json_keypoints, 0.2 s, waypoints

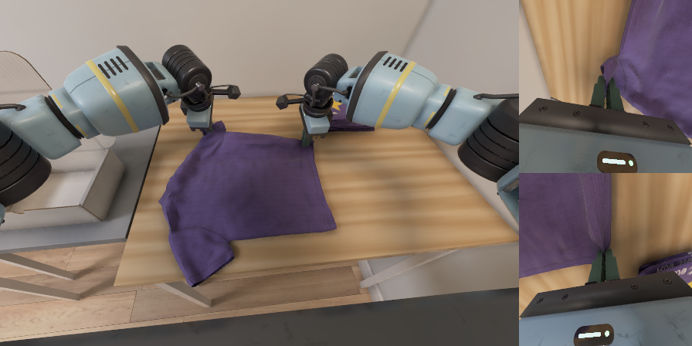R 640 -183 40, 13 0 -99, 99 1 13, 4. L 685 98 77, 37 1 -93, -93 11 -36, 6. Base. Head -5 52. Camera 204 -6 459, 61 -5 -79, -9 -100 0
{"right": {"points": [624.0, -182.9, 159.4, 628.0, -183.4, 38.9, 651.6, -183.1, 42.0]}, "left": {"points": [641.1, 97.7, 188.6, 673.2, 99.7, 72.3, 696.9, 97.0, 81.6]}, "base": [0.0, 0.0, 0.000], "head": [-0.088, 0.907]}

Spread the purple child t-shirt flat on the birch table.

{"right": {"points": [614.2, -183.2, 161.3, 626.0, -183.2, 41.5, 646.3, -183.0, 45.3]}, "left": {"points": [622.9, 97.0, 196.4, 657.3, 98.7, 80.6, 682.0, 96.6, 91.1]}, "base": [0.1, 0.0, 0.000]}
